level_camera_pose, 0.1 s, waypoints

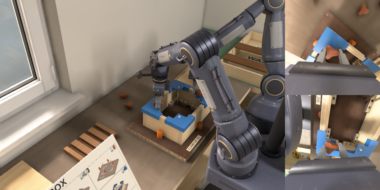R 270 767 1047, 0 100 0, -93 0 36, 39. L 75 770 972, 0 100 0, 10 0 100, 39. Base. Camera 908, 0 60 80, 100 -1 0
R568692512500600500407500536039 L519692493500600500510500600039 B500500500

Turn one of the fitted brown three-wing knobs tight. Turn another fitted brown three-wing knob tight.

R569692513501600500470500596024 L520692492500600500584500554024
